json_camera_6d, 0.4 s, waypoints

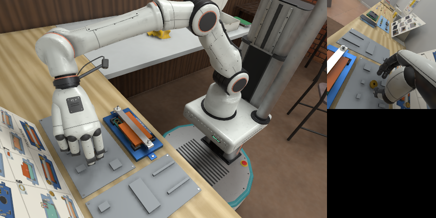R -215 116 667, -11 74 66, 45 63 -63, 40, tips 21 36 176, 34 97 178, 9 97 178, -14 57 94, -31 55 85. Base. Camera 616, 12 -73 -67
{"arm": {"position": [-0.215, 0.116, 0.667], "rotation": [0.884, -0.231, 0.407, 0.454, 0.631, -0.629], "gripper": 0.040, "thumb": [0.021, 0.036, 0.176], "index": [0.034, 0.097, 0.178], "middle": [0.009, 0.097, 0.178], "ring": [-0.014, 0.057, 0.094], "little": [-0.031, 0.055, 0.085]}, "base": [0.000, 0.000, 0.000]}

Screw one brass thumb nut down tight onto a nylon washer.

{"arm": {"position": [-0.220, 0.118, 0.668], "rotation": [0.867, -0.255, 0.429, 0.487, 0.621, -0.614], "gripper": 0.041, "thumb": [0.021, 0.035, 0.177], "index": [0.034, 0.097, 0.178], "middle": [0.009, 0.097, 0.178], "ring": [-0.014, 0.057, 0.093], "little": [-0.030, 0.055, 0.085]}, "base": [0.000, 0.000, 0.000]}
